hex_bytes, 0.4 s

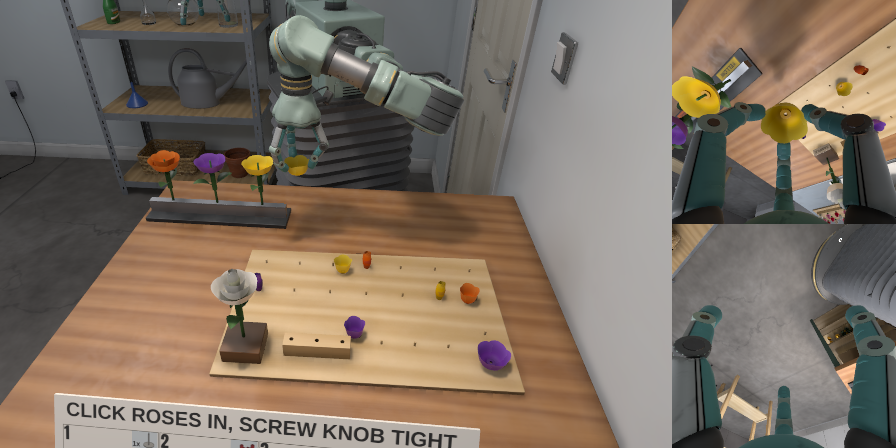R -443 328 1654, 0 100 0, 34 0 -94, 142, tips 0 -82 147, 71 41 147, -71 41 147. L -83 451 860, -5 100 1, 97 5 -22, 49, tips 0 31 147, 28 -16 146, -29 -17 146. Base. Camera 672, 0 58 81, 100 0 0

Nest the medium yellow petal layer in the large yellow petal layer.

8008008008008008000008008008008008008008008008009A33EF80880D7FC908C39800800800800800800800800800800800800
